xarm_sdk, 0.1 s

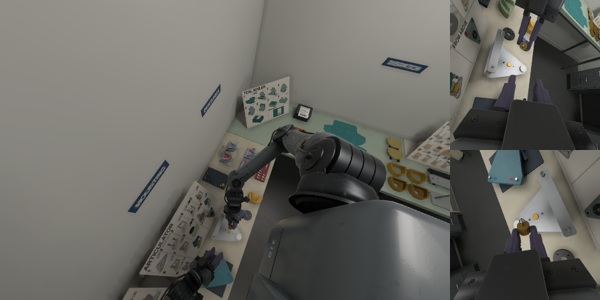R 166 -106 127, -21 50 -84, 92 -20 -35, 21. L 183 39 190, -30 -71 -64, -90 -1 43, 35. Base. Camera 188 -58 1018, 21 -43 -88, -90 -43 0
right.set_servo_cartesian([166.0, -105.7, 126.9, -157.5, -24.8, 68.0])
right.set_gripper_position(186)
left.set_servo_cartesian([182.8, 39.3, 189.9, 146.5, -39.6, -66.7])
left.set_gripper_position(317)
base.move(0.0, 0.0, 0.0)

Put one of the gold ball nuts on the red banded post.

right.set_servo_cartesian([166.8, -56.9, 140.8, -152.3, -32.4, 68.0])
right.set_gripper_position(1)
left.set_servo_cartesian([183.2, 39.1, 190.2, 146.5, -39.6, -66.7])
base.move(-0.1, -0.2, 0.0)
